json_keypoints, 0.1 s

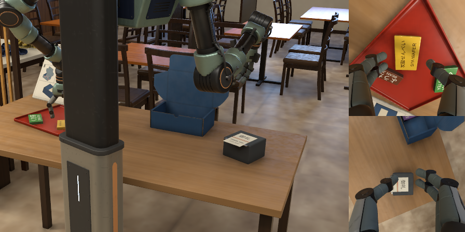R 447 -182 287, 9 35 -93, 100 -4 8, 33, tips 0 -26 146, 12 25 147, -12 25 147. L 170 495 56, 0 5 -100, -77 64 3, 76, tips 0 47 146, 12 -46 146, -12 -46 146. Base. Camera -994 -1011 715, 74 58 -33, 62 -78 3
{"right": {"points": [436.1, -224.0, 399.1, 420.0, -181.1, 285.0, 473.1, -183.5, 289.1], "thumb": [0.0, -25.7, 145.6], "index": [11.5, 24.8, 146.6], "middle": [-11.5, 24.6, 146.7]}, "left": {"points": [170.1, 488.8, 175.7, 132.7, 525.3, 57.5, 206.7, 463.9, 54.3], "thumb": [0.0, 47.1, 145.7], "index": [11.5, -46.2, 146.3], "middle": [-11.5, -46.2, 146.5]}, "base": [0.0, 0.0, 0.000]}

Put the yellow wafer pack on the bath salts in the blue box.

{"right": {"points": [436.6, -224.3, 398.8, 420.3, -181.3, 284.8, 473.8, -183.7, 288.9], "thumb": [0.0, -26.0, 145.6], "index": [11.5, 25.1, 147.0], "middle": [-11.5, 25.0, 146.9]}, "left": {"points": [169.8, 491.5, 158.1, 131.1, 526.4, 38.8, 208.7, 462.0, 37.4], "thumb": [0.0, 49.2, 145.6], "index": [11.5, -47.5, 146.8], "middle": [-11.5, -47.8, 146.5]}, "base": [0.0, 0.1, 0.000]}
